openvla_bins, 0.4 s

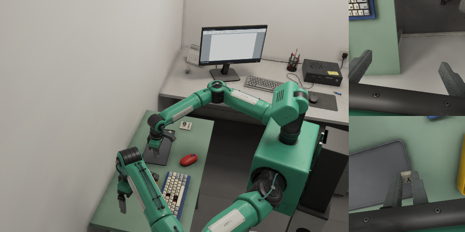R -93 201 1826, -4 80 59, -26 56 -78, 15. L -160 313 1325, -4 80 59, -43 52 -74, 110. Base. Camera 1317, 4 -80 -59

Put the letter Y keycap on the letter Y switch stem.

153 184 53 129 124 126 0 128 128 128 128 128 128 255 128 128 128
